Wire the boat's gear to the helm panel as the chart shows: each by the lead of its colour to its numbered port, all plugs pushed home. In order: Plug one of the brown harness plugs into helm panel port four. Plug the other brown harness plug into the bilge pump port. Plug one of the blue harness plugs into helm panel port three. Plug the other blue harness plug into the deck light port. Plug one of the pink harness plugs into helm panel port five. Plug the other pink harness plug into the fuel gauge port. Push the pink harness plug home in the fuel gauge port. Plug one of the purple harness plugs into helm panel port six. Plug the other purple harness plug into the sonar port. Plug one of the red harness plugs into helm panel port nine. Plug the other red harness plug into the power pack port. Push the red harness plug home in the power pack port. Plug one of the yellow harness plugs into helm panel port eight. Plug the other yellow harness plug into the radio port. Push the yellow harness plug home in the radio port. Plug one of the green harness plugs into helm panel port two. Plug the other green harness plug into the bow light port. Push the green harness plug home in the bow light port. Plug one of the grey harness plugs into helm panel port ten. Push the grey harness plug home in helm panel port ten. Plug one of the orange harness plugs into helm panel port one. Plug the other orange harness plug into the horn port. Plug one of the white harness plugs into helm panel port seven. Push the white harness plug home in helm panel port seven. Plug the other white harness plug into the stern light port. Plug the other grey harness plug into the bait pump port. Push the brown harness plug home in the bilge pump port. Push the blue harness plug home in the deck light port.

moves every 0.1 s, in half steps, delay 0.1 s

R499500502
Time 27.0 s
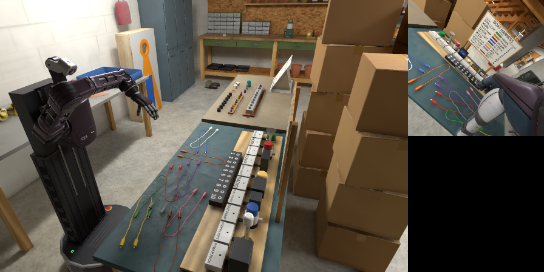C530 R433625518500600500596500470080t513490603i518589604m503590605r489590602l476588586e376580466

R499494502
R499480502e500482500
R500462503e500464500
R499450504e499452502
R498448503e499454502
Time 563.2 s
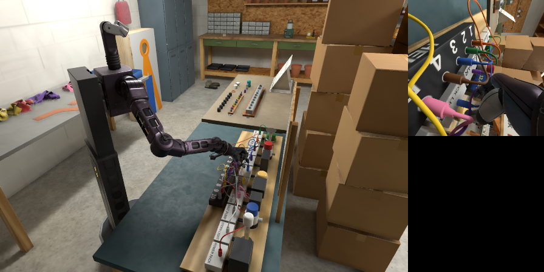C530 R553693507563564456557500582018t513518605i513561605m505536562r492534555l482533550e455643481

R512516494
hold
hold
hold
R500500500t500507500i500495500
hold
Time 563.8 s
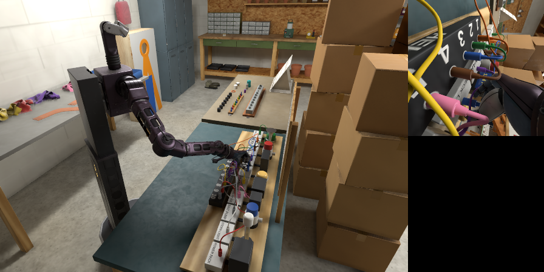C530 R555695506563564456557500582017t513518605i513561605m505536562r492534555l482533550e456644482

Ri500495500
Rt500505500i500495500
Rt500505500i500495500
Rt500505500i501495500
Rt500506500i501495500
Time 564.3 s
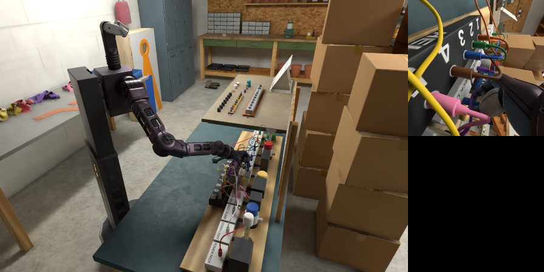C530 R555695506563564456557500582005t513527605i513553605m505536562r492534555l482533550e456644482

Rt500500499i501495500
Rt500506498i500495499
Rt501513496i502488496m500500498r500500498l500500498
Rt502519494i503483493m500500497
Rt502520493i503482493r500500497l501500498
Rm500500497l501501498
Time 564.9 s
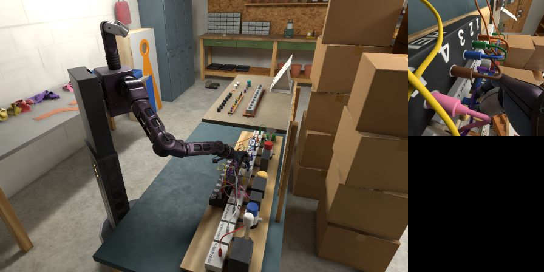C530 R555695506563564456557500582001t513529605i514550606m505536560r492534554l482533549e456644482

Ri502483493m500500497r500500498
Rr500500498l500500498
Rm500500497r500500498l500500498
hold
Rm500500498r500500498l500500498
Rm500500498r500500498
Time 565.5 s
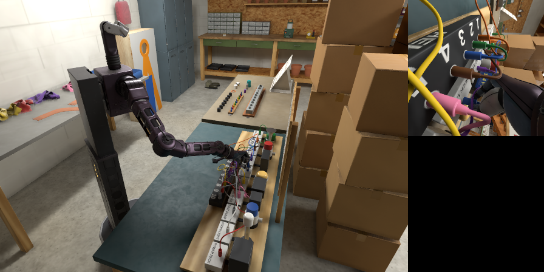C530 R555695506563564456557500582001t512529605i513550606m505537555r492534549l482533544e456644482

hold
hold
R496498502m500501499r500501499l500501499
hold
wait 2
R494498498t503525489i504477489r500501499l500501499
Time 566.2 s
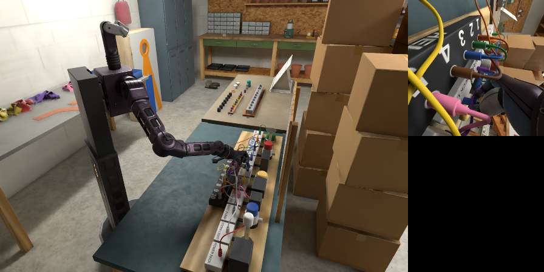C530 R555695506563564456557500582001t512529605i513550606m505538553r492535548l482534543e456644482

R492500497t504527488i505475488
R493504495
R493510495
R493512495
R495516494
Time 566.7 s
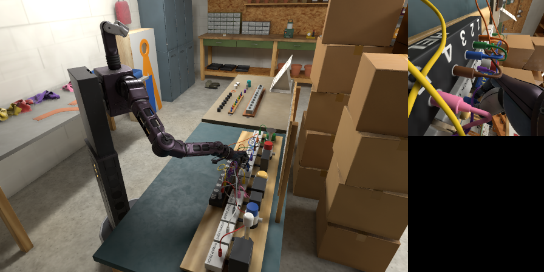C530 R554695506564564456557499582001t512531604i513551606m505538553r492536547l481535542e455644482

R495518494
R495518494
hold
R493516495
hold
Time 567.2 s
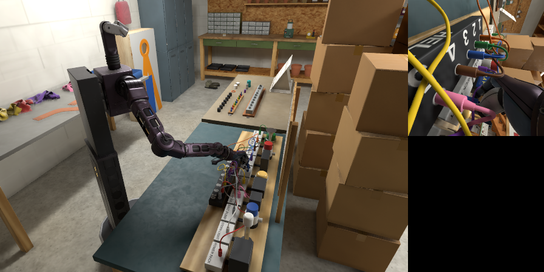C530 R554696505564563457557498582000t511533604i513552606m505538553r492536547l481535542e455644482

hold
R496506502t504521491i505475489l500500501
R497498505t502508497i502487495m500499503r500499502l501499503
R498498506t501493500i500501499m500499507r500499506l501498505
Rt501488500i500507499m500499508r500498507l500499504
Rt501487500i500508499r500499506l500499502
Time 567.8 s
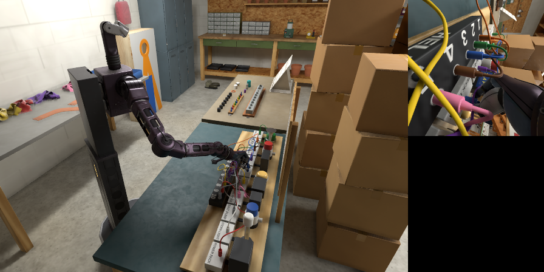C530 R554695506563564456557500582005t512527604i513554605m506536559r492534552l482534547e455644482

Ri500507500m500500502r500500504l500500501
Rt500497500i500505500m500500501r500500502l500500501
Rl500500501
Rl501499502
Rt500507499i500495499r500500499
R497498500t501516496i501486497m500500498r500500498l500500499
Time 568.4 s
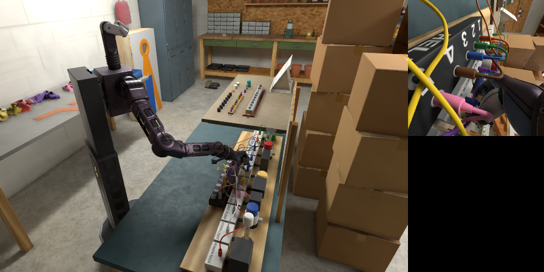C530 R554695506563564456557500582016t513519604i513561605m506536562r492533556l482533549e455644482

R493494503t502523493i503478494m500500497r500500497l500500498
R488490506
R485486507t501507499i501491498m500500497r500500497l501501498
R485486507t499496502i499502501
Rt498489504i498509503m500500497r500500498l500500498
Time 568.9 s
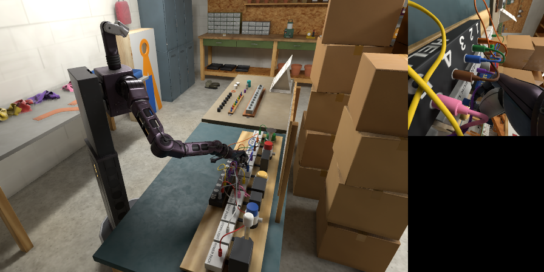C530 R552693507563564456557500582000t514537601i515546602m506536558r492533552l482533547e454644480

Rt499491503i499507502m500501499r500501499l500500499
Ri499504501m500500501r500501501l500500501
R499498504m500500503l500500502
R497496505m500500504r500500502l500500503
R486484510r500500502
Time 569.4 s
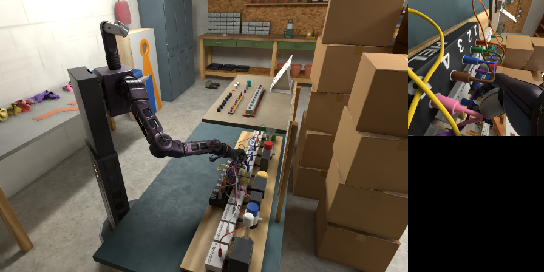C530 R551693507563564456557500582005t513527604i513554605m506536559r492534552l482533547e453644480

R476472517
R464460526
R456452530
R446446528
R435446522500500503500
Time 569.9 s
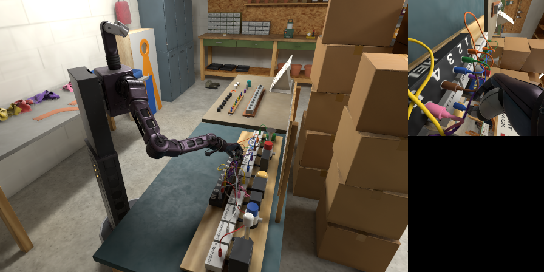C530 R543684512563564456557500582006t513527604i513554605m506537561r492534554l482534549e448642475

R422454506503506507500t500493500i500505500m500500502r500500501l500500501
R417466485507512510500
R424482468513518516500
R436494459518522523500t500493500i500505500l500499501
R446504455520524524500t500486500i500513500
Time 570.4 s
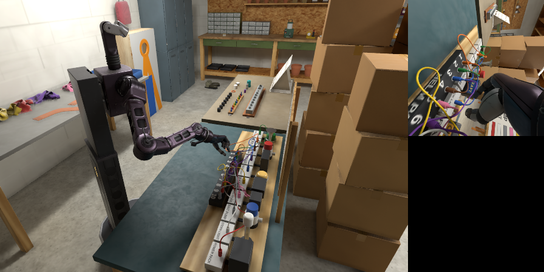C530 R524675510553572456564499577015t513520604i513559605m506537563r492534555l482533550e435638467

R452508454521526522500
R455508456523526523500
R459506458524526522500i500503500
R460506459523526519500
R460506459524526517500
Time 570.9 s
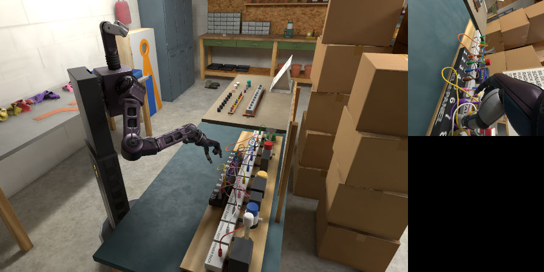C530 R511677498528589464580499561034t513507604i513572605m506537563r492534555l482533550e424636464

R462506461524524517500e456512503
R462506461526524516500e455522512
R463506462526526516500e454532519
R463506462527526514500e457526519
R462506463528524513500e459516513
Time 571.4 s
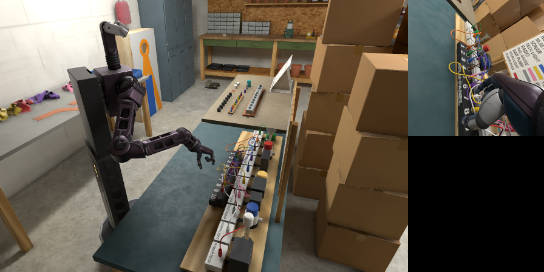C530 R501679489509598481591500541035t513507604i513572605m506537563r492534555l482533550e412641467

R463506462529524511500
R463506462529524511500e463508511
R463508462529526508500e465524524
R462508463529526508500e464526526
R462508463530524506500
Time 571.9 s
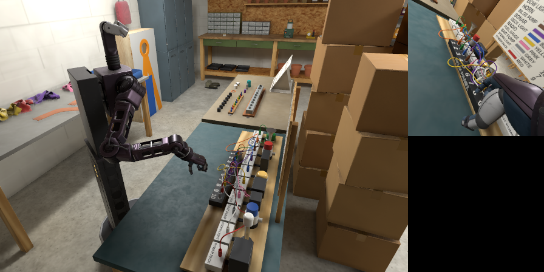C530 R491681479499600507598499520035t513507604i513572605m506537563r492534555l482533550e402645472

R461508462531524505500
R459508461529524504500
R459508461530524502500
R459508461532524500500
R459508461530526499500
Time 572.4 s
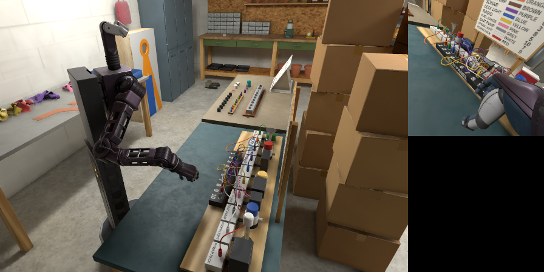C530 R481683470501594534600500499035t513507604i513572605m506537563r492534555l482533550e394646475

R457508460528526498500
R454510458530524496500
R451512458531524495500e479502512
R450512457529524494500
R449510454529524494500
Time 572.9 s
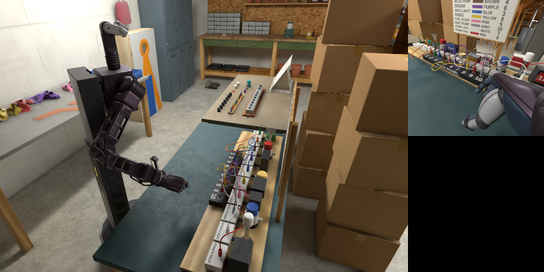C530 R469685459514581557597500477035t513507604i513572605m506537563r492534555l482533550e387647479

R450510457527522493500
R453510459523520492500
R458508465517518493500
R466508471513514495500e498494496
R479504485510508497500e499492492
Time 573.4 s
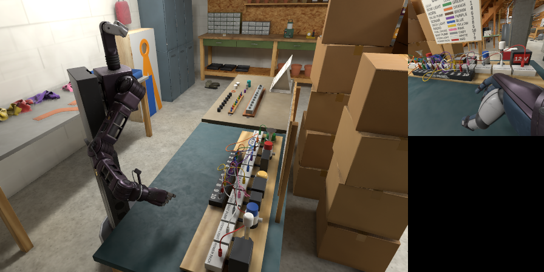C530 R458687449530567568592500460035t513507604i513572605m506537563r492534555l482533550e386648481

R493500495
hold
hold
hold
hold
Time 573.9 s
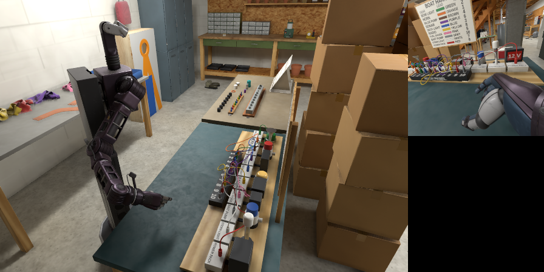C530 R456687447532564569591500458035t513507604i513572605m506537563r492534555l482533550e386648481

hold
R502500504
hold
hold
hold
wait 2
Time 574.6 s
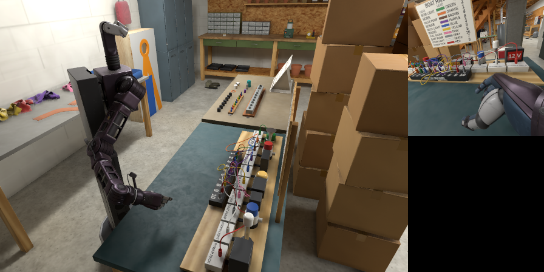C530 R456688447532564569591500458035t513507604i513572605m506537563r492534555l482533550e386648481

hold
hold
hold
hold
hold
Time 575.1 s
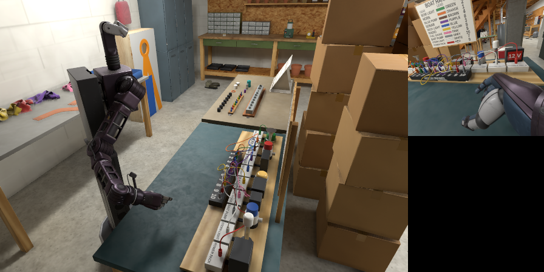C530 R456688447532564569591500458035t513507604i513572605m506537563r492534555l482533550e386648481

done
